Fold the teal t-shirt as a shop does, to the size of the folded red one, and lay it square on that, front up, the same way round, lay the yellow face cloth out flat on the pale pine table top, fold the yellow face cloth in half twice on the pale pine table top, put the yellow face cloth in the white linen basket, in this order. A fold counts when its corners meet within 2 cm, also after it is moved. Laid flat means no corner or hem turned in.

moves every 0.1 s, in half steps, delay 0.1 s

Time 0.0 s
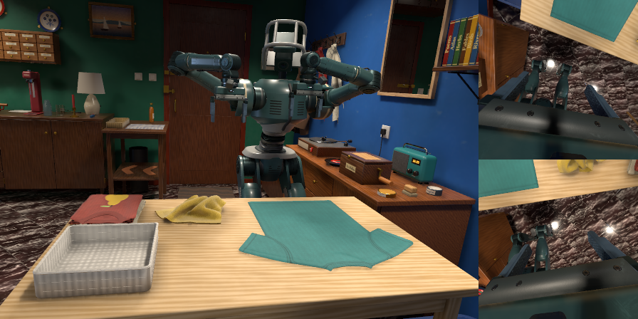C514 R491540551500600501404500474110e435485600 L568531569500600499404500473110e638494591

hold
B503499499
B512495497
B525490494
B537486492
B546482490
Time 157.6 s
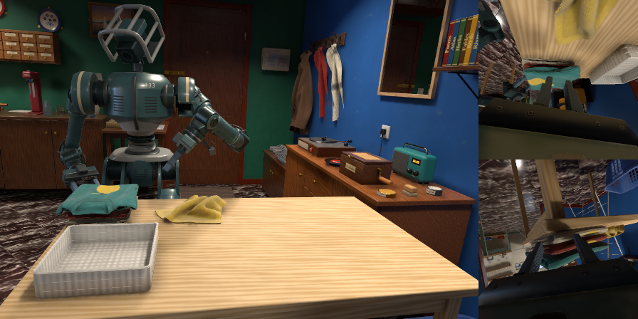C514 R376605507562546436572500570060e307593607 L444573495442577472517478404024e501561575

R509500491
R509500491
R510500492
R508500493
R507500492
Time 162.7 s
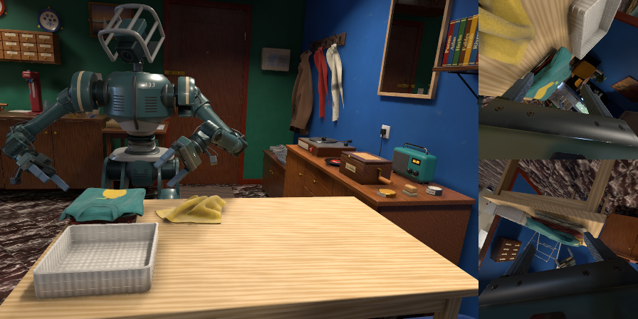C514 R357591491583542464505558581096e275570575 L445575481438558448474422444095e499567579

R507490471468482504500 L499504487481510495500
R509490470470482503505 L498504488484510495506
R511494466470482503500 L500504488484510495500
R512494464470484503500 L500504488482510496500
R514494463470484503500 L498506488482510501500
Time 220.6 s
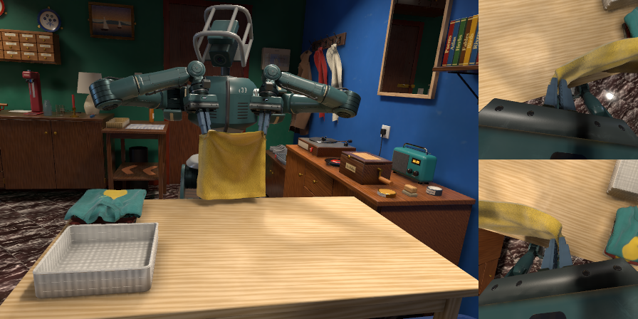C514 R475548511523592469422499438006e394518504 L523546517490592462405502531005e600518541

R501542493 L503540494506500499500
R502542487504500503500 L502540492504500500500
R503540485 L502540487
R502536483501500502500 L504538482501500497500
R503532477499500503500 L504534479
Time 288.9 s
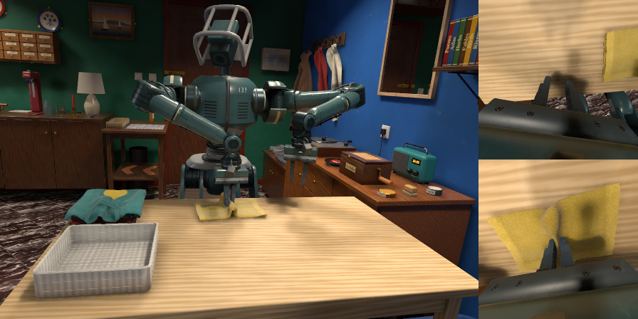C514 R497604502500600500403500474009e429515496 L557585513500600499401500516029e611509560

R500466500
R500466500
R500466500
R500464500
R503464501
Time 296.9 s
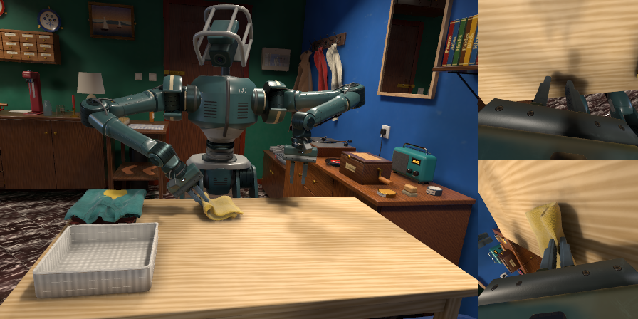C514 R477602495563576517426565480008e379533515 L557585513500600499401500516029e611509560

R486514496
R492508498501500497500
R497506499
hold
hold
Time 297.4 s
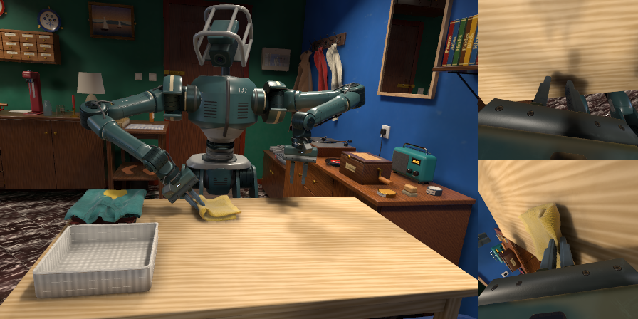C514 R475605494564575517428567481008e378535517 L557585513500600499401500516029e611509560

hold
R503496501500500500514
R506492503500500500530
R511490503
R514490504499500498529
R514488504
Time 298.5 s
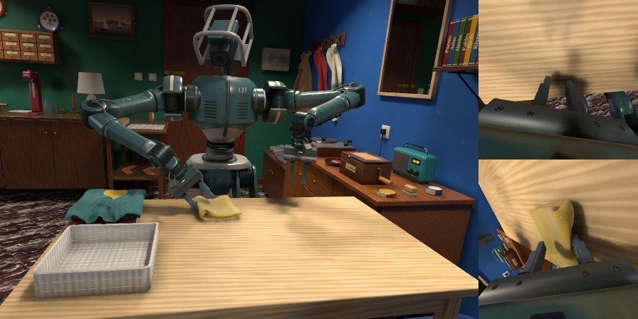C514 R478602495565574517428567480051e379534516 L557585513500600499401500516029e611509560

R476498495
R468496492501500502500
R470492491498500505500
R476488493497498511500e492476502
R481482495495498516500
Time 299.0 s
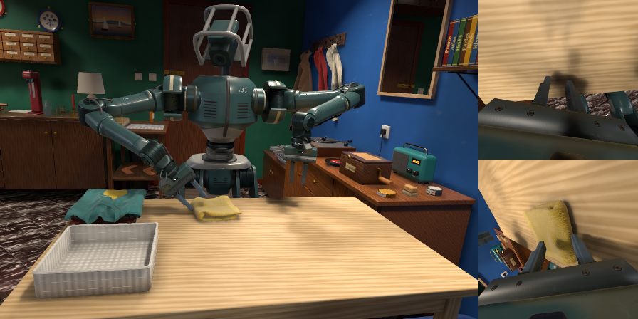C514 R471600493563576516426565480051e376533519 L557585513500600499401500517029e611509560

R486478496495498519500
R492478498496498521500
R496478500496498521500
R498480501495498519500
R501484502495498519500
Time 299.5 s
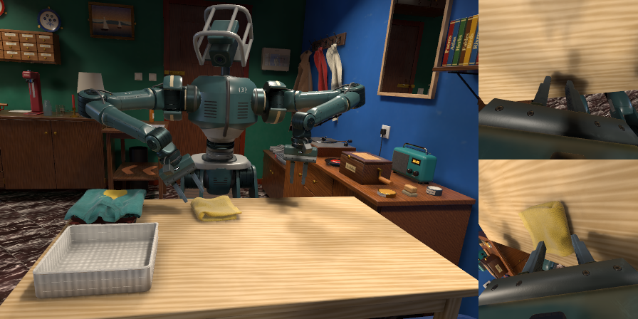C514 R469594492546588513416548475051e378524516 L557585513500600499401500516029e611509560

R505486502495498519500
R507486501495500519500
R507486501495500519500
R508486502495498519500
R512488505495498519500
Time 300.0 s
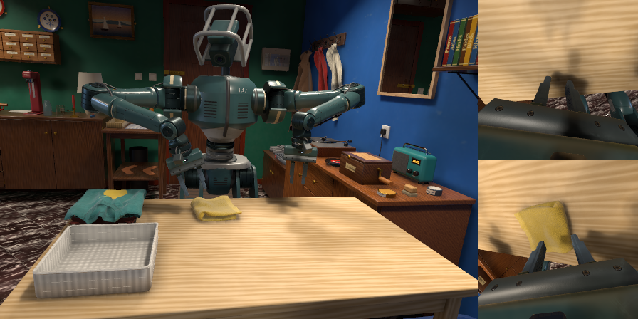C514 R470590493529595508409530472051e385519510 L557585513500600499401500516029e611509560

R514488504495498519500
R518490504493498520500e547472474
R521490504493500520500
R522490506495500519500
R522492506496498518500
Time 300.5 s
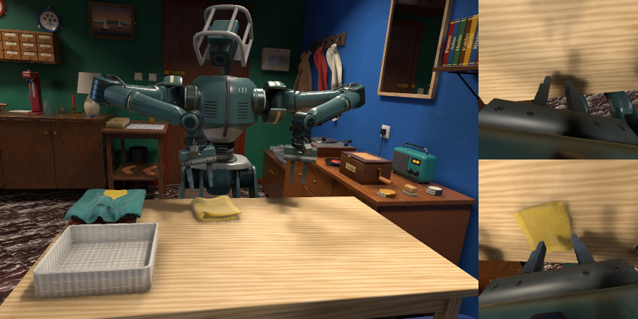C514 R475587494511599503405511470051e397513503 L557585513500600499401500516029e611509560

R522496506494498515500
R519496505495500512500
R513498502498500508500
R508500502500500504500
R504500503
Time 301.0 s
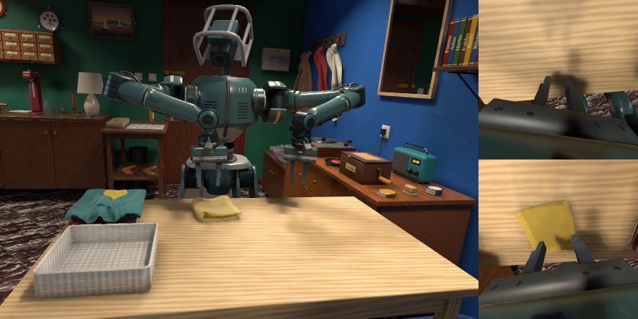C514 R479587495500600500405500469051e407510500 L557585513500600499401500517029e611509560

hold
hold
L498502501500502500500
L494504501499504503503
L487504501497506504500
L480506502497508506504
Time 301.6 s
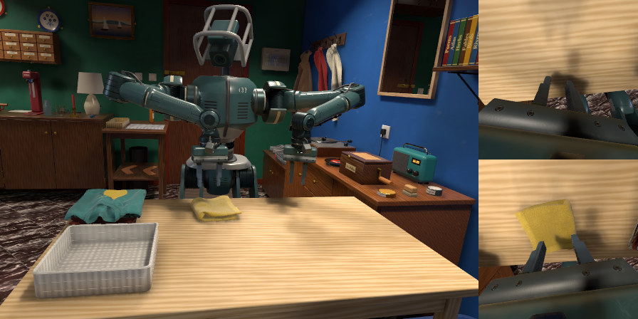C514 R480586495500600500405500469051e407510500 L556585513499600499402499518032e611509560

L472510504494512510500
L468512504492516511504
L461514504491518512500
L456514504490520515505
L455514505491522517500
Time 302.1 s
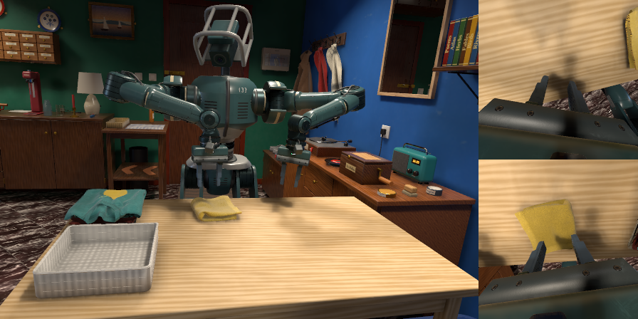C514 R480586495500600500405500469051e407510500 L548588514490599494405493530038e611511559

L454514503491522517504
L454516503488522516500
L455516505488522516504e499512494
L456516504491520517500e493508488
L455516505491520517504e493516488
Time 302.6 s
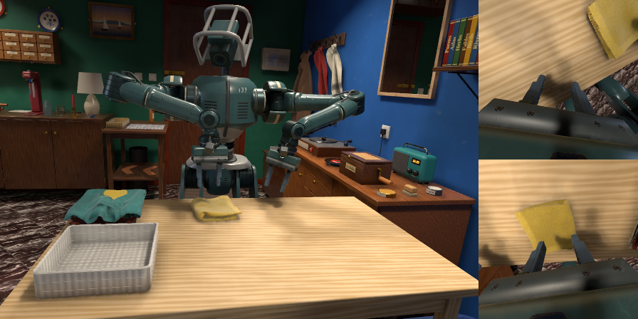C514 R480586495500600500405500469051e407510500 L534593515472595487417483553051e610516557

L455516505490522515500e496520489
L455516505490522515504e495518487
L454514503491520517500
L455516505491520517505
L456516504488522516500
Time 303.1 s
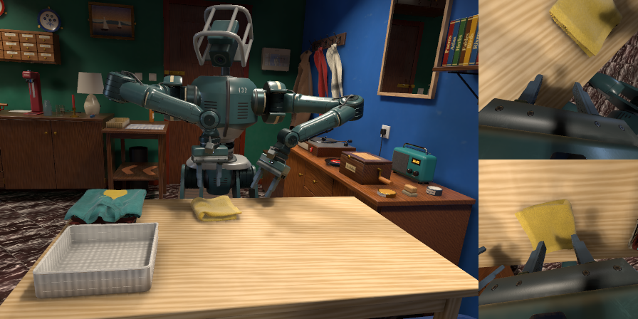C514 R480587495500600500405500469051e407510500 L523597516458590486430478568059e609520553

L456514504488522516503
L460512502492518514500
L464512502493516513500
L471510502494514510500
L477508504495510507500
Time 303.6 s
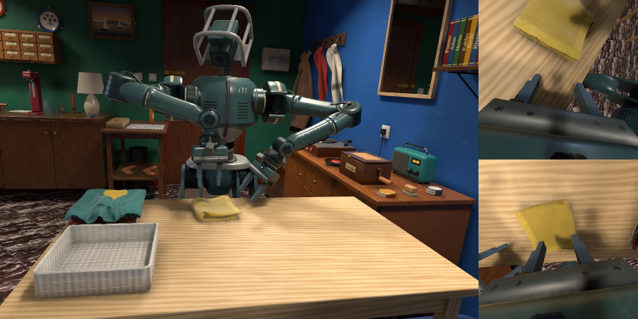C514 R480586495500600500405500469051e407510500 L511601516444582488448476582067e606526549

L485504502497506506500
L493502499497504504503
L498502501
L498502501
hold
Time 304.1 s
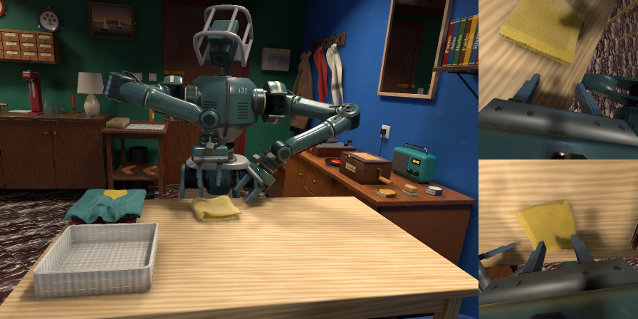C514 R480586495500600500405500469051e407510500 L508602517440579489454477586070e605528547

hold
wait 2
R496500497 L500496500500500500495
R489502497501498497500 L497492499499500498478
R481504495502496495500 L494486497501500497500
R475506496502496492500 L489482497502500495471
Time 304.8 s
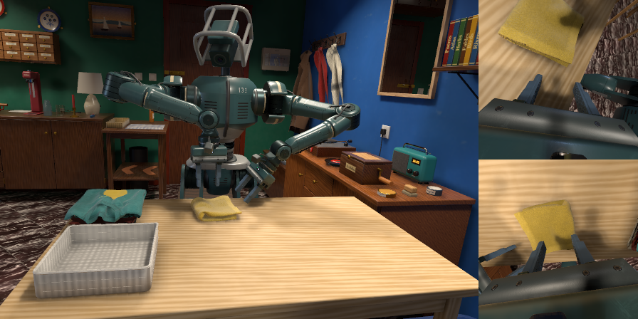C514 R478587495502600500405502468051e404511501 L507601517440579489454477586052e604527547

R472506495504496491500 L486482496502502495500
R474504494504496491500 L484484493500502496479
R474504494502498492500 L482488492500500496500
R474504494502498492500 L479494491501500493491e477488471
R478504494503496494500 L477498492501500493500e468490467
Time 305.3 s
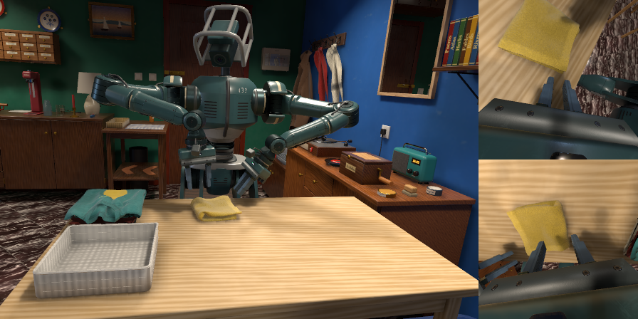C514 R471588493510599503407510465051e393514505 L503597515444582490453479586015e599524541

R486504496502498495500 L476498490502500495495
R495502498 L476498490502500495500
L475500491502500495494
L474500490502500495500
L477500492500500496500
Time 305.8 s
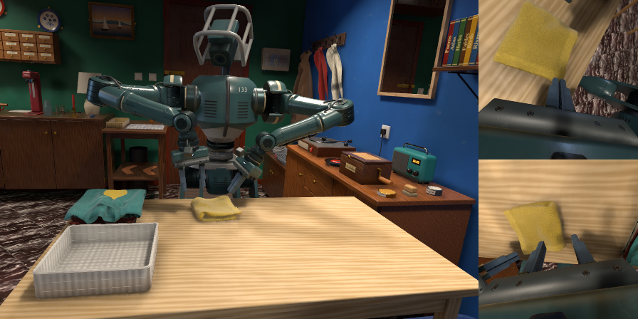C514 R468589492513599505408514464051e390514507 L497597513449585491452480586000e593523534

L484498493
R500500500 L491500496
L495500498502500499500
hold
L500500500
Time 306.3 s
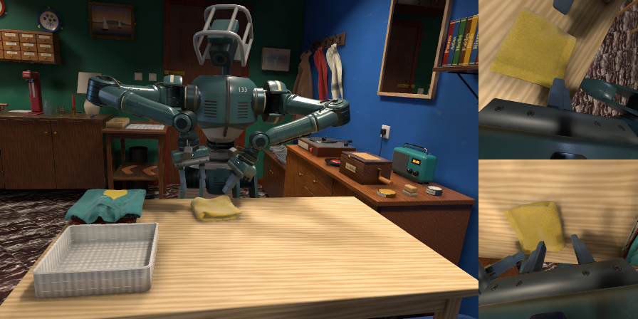C514 R468589492513599505408514464051e390514507 L493597511451587492452481585000e588523531

hold
hold
L500504500
L502508499
L502510499
L500510500498498501500
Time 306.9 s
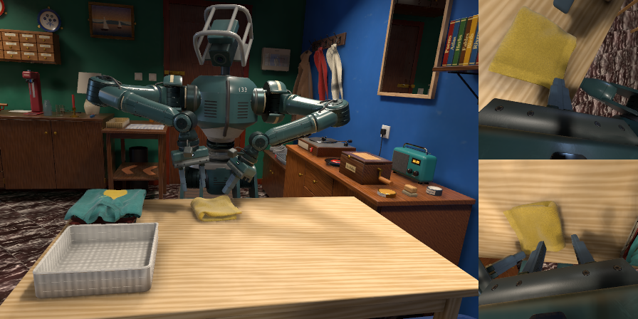C514 R468589492513599505408514464051e390514507 L493597511451587491452481586000e588524531

L498508501
L500508500499500498500
L500510500
L500510500
L500508500
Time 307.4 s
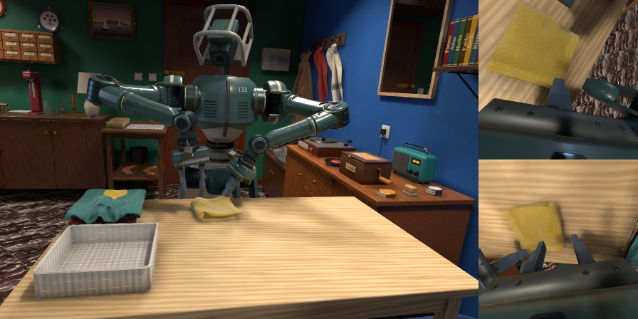C514 R468589492513599505408514464051e390514507 L493600511451587490451482585000e588526530

L500508500
L500510500
L500510500
L500508500
L500508500
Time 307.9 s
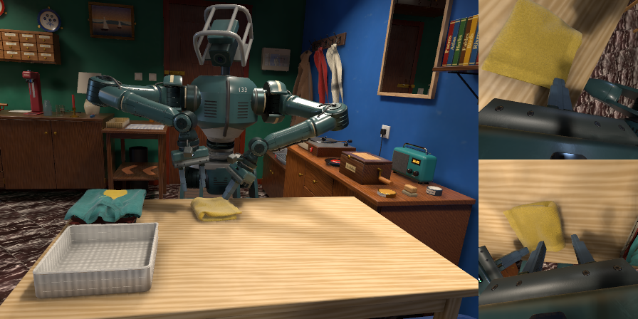C514 R468589492513599505408514464051e390514507 L493603511451587490451482585000e588527530

L500510500
L500510500
L500508500
L500508500
L500506500
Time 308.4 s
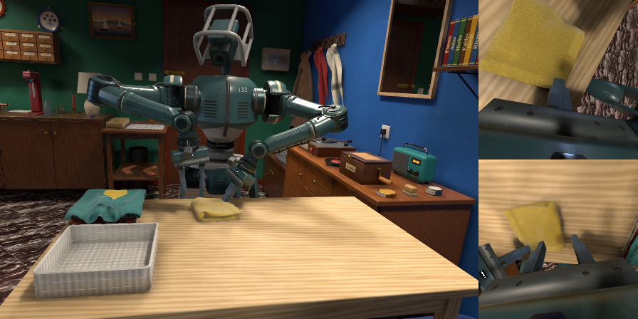C514 R468589492513599505408514464051e390514507 L493605511451587490451482585000e587529530

hold
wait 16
L501500502
L501496502
L500488500
L500482500
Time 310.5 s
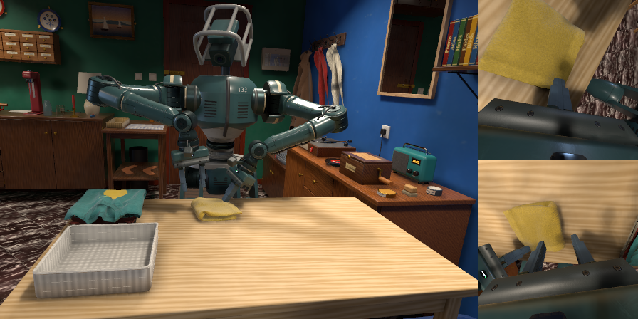C514 R468589492513599505408514464051e390514507 L493604511451587490451482585000e587528530

L502478499
L502476499501500502510
L503480501501500502508
L505486502499500503518
L514490504498500505500
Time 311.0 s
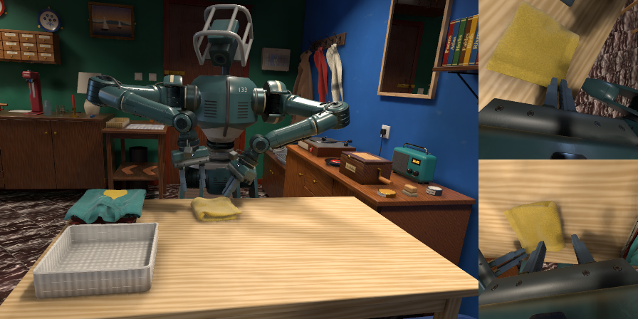C514 R468589492513599505408514464051e390514507 L494599511450586490451481585008e590525532

L523492508499500507521
L527494512501500506500
L530494513501500506514
L530496513499502507500
L529498511498502505514
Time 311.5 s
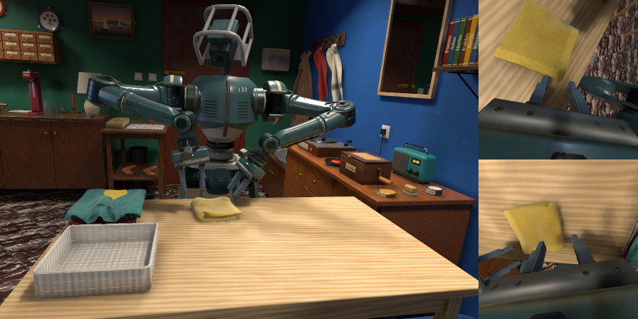C514 R468589492513599505408514464051e390514507 L500597514445583490453479585040e597525538

L525504509498500505500
L523508508498500505513e521502525
L520514507500500504500e515502519
L517518506500500504507e511504515
L515518506500500504500e511510517
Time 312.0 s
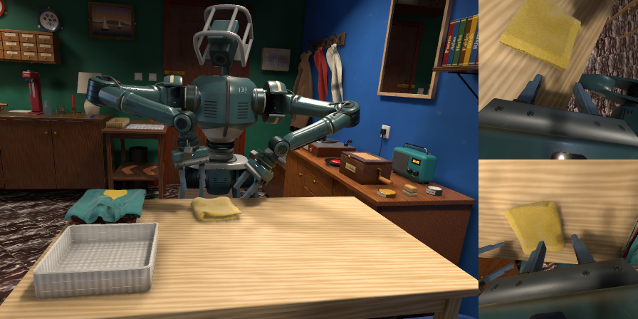C514 R468589492513599505408514464051e390515507 L507600517441580490454477586067e604526546

L511514503e510510513
L506512503e504498503
L505508502498500501500e498488497
Le499492498
L500500500500500500503
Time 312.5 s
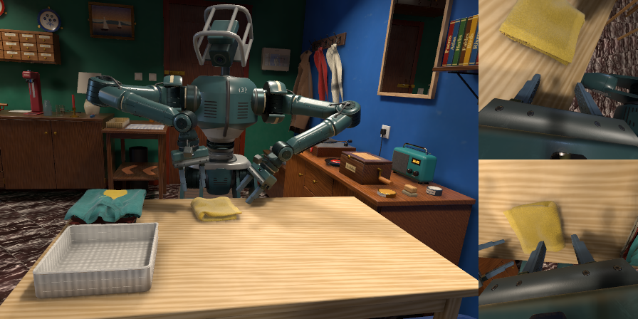C514 R468588492513599505408514464051e390514507 L509602517439579489455477586067e605526547

hold
hold
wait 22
R503504501
R505510502501500502497
R508520502
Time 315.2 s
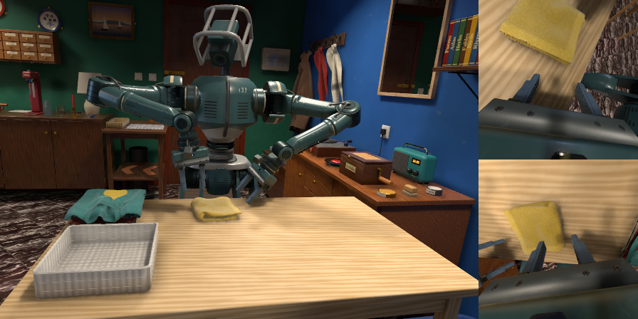C514 R468589492513599505408514464051e390515507 L509602517439579489455477586070e605525547

R508528502499500503500
R508532502
R508534502499500503497
R505534502
R503532501499502503500e512506493
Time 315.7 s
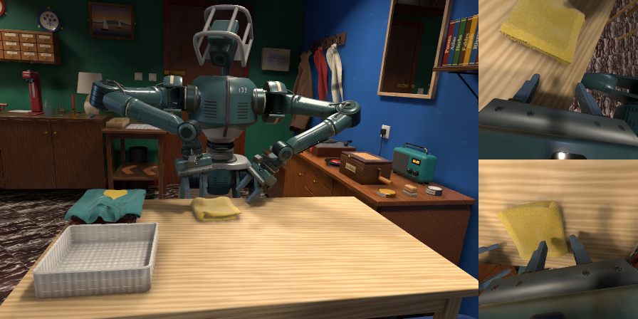C514 R471597493510599505407511464045e395519504 L509602517439579489455477586070e605525547

R502532499
R502530499
R500524500
R500514500
R500506500 L500500500
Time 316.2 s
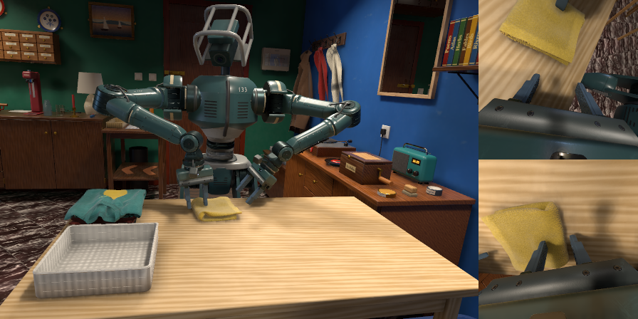C514 R471605493509599504407510465045e397522503 L509602517439579489455477586070e605525547

hold
hold
R500502500
R500508500
R497514499
R497512499
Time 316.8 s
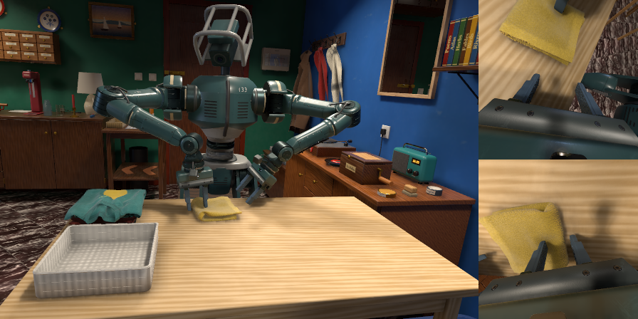C514 R471606493510599504407510465045e397522503 L509602517439579489455477586070e605525547

R500508500
R500506500498500501500
hold
hold
hold
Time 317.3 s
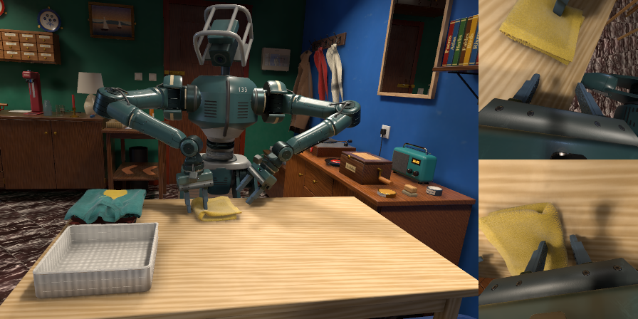C514 R471608493510599504407510464045e397523503 L509602517439579489455477586070e605525547

R500504500500500500500
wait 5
R500504500
R503504501
R504504503500500500493
R505504502
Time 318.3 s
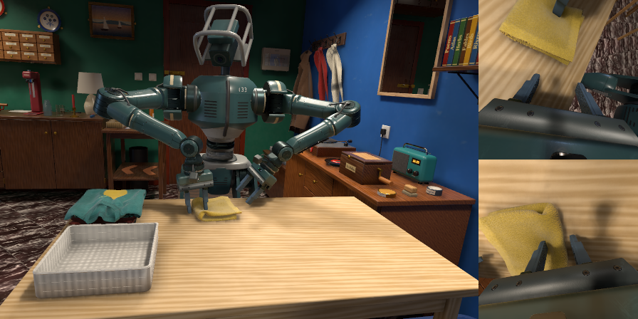C514 R471608493510599504407511464043e398523503 L509602517439579489455477586070e605525547

R505504502500500500489
R504504503
R504504503499500503490
R505504502
R504504503501500502494
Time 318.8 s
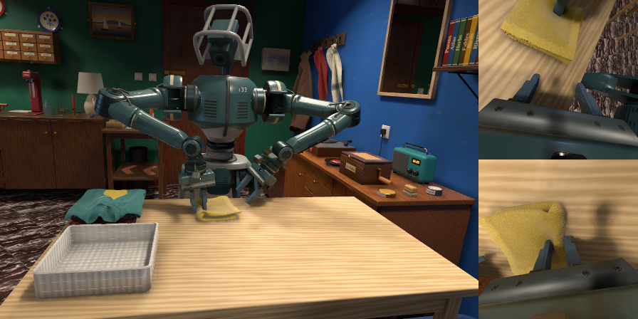C514 R473608494510599503407511464023e399523502 L509602517439579489455477586070e605525547

R504504503500500500500
R505506502500500500492
R506506503
R504504503501500502493
R505504502500500500494
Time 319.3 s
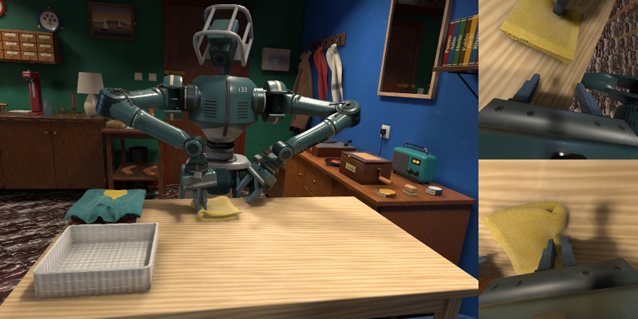C514 R474608494510599504407511464012e400524502 L509602517439579489455477586070e605525547

R505504502500500500495
R504504503500500500494
R503504501500500500495
R501504502
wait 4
R501502502 L503498501502498499500
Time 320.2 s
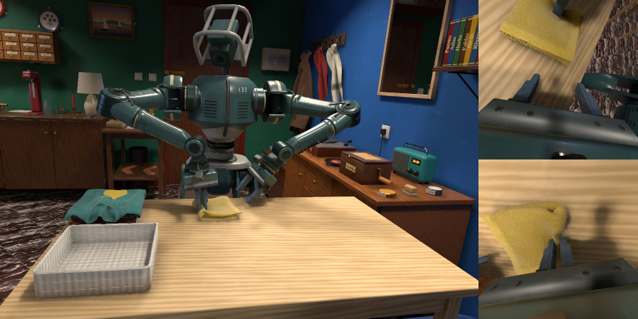C514 R475608495510599503407511464010e400523502 L509602517439579489455477586070e605525547

R501498502 L507496501
R504494503502500499500 L512494500503496498500
R504490503503500496500 L519490501506492494500
R504482503502500495500 L524484503508490493500
R504476503502500495500 L530482504510488492500
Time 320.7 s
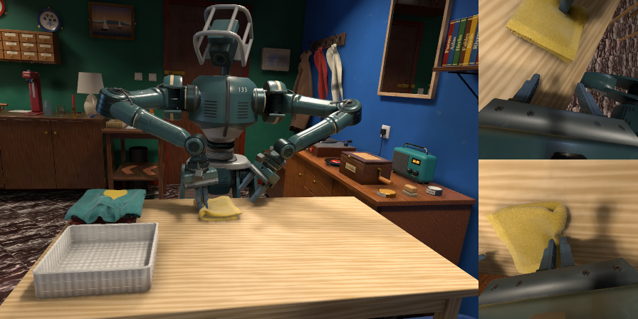C514 R475606495512599504407513464010e400523502 L512601517442581489450475583070e606524549

R505472502503500494500 L537478505511484491500
R508468502503500494500 L541476504512482489500
R508462502503500494500 L540474503514482488500
R508458502504500491500 L539474501514482488500
R511454503 L538474502511482487500
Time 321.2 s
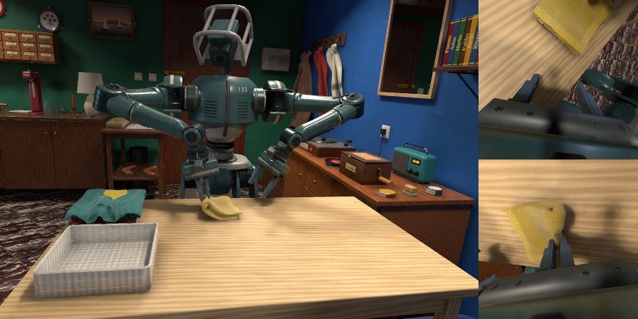C514 R477597496518598507408519465010e397520503 L523594519451587490435472571070e610518556

R513454502503502496500 L535476501507482487500
R514454501 L534476499504480486500
R513456502501502497500 L534476499503480485500
R510456501501502497500 L534476499503480485500e503476514
R506458499501504497500 L531474499504480486500
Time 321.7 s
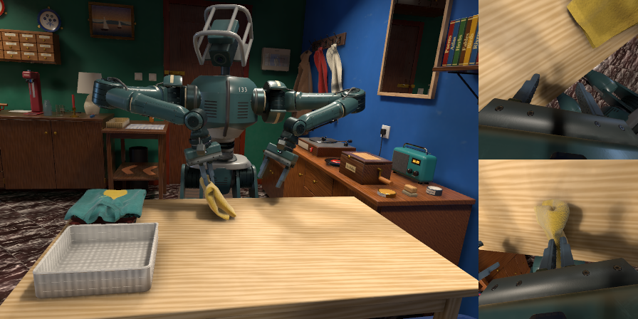C514 R480584496521597508408523467010e396516504 L533587519465593487420477555070e613513562

R504460495499504498500 L531476499504480486500
R501460490497506499500 L532476496503478485500
R498460480497508499500e500474504 L529476495503478485500
R494462473498510501500 L528476496504480486500
R493464467497510502500 L528476496504480486500
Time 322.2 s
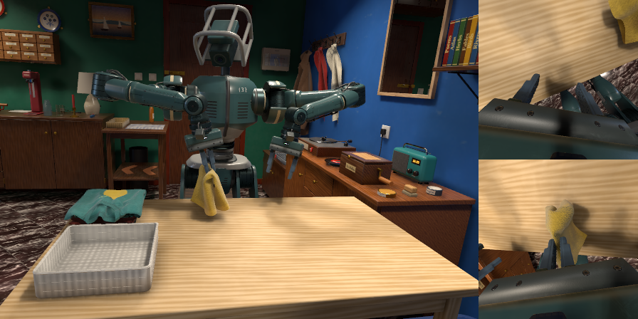C514 R481572492522597505407523473010e395509505 L542579518482597485407488535070e613507565

R494466464497508502500 L527476494504480486500
R493470463496508500500 L522478495504482486500
R490474462496508500500 L518482495503484489500
R490476462497508502500 L513486495501488490500
R489478465497508502500 L510490497501492493500
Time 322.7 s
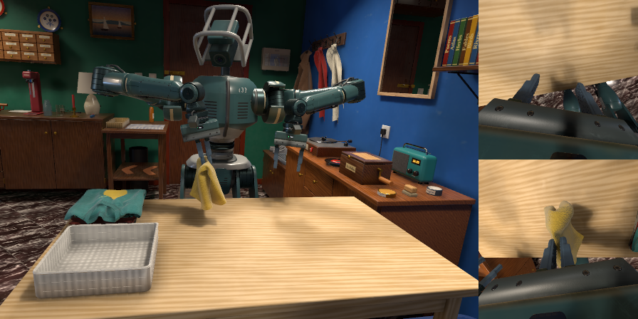C514 R478564482521598500404521479010e395506505 L547573517495599486402498520070e612503564

R489482465497508502500 L508494498502494495500
R487484464497508502500 L503496498
R486484462498508501500
R486484462498508501500 L500500500
R483484461497508502500
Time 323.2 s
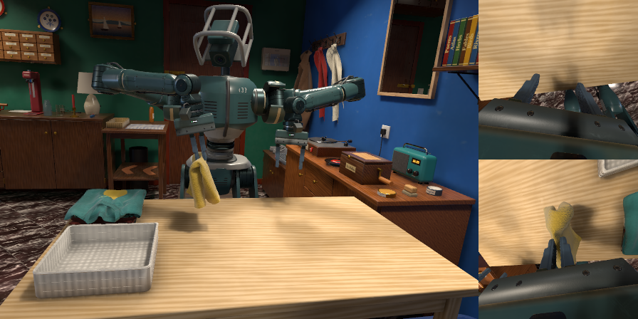C514 R475560471520598496403519486010e396505505 L548572517498599486401500517070e611502563

R483486461497508502500
R482488460498508501500
R482490460498508501500
R481492462497508502500e503492501
R483494466497506502500e503492501
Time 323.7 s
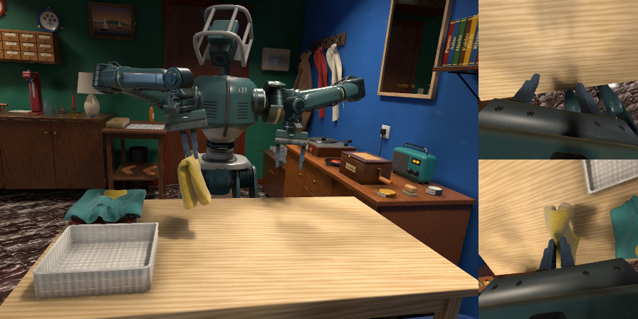C514 R470557462519598493402518492010e396504505 L548572517498599486401500517070e612502563

R484494472498504501500
R486498476500504500500
R488500479498504501500
R493500483498504501500
R496500489
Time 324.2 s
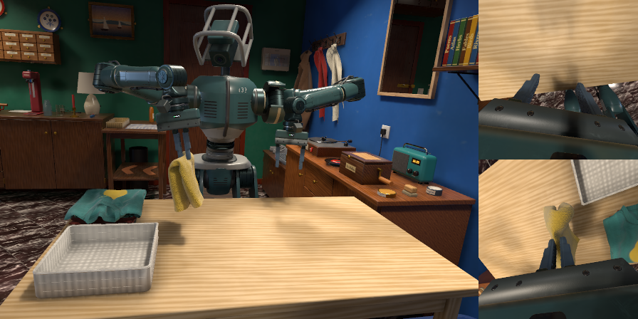C514 R467556454517598491402517496010e397504505 L548572517498599486401500517070e612502563

R497500495
hold
hold
hold
hold
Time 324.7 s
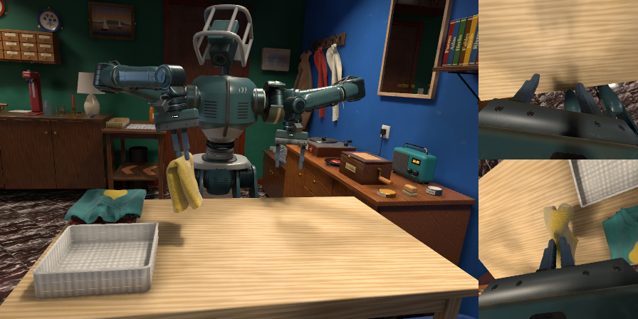C514 R466556453517598490402517496010e397504505 L548572517498599486401500517070e612502563

hold
hold
hold
hold
hold
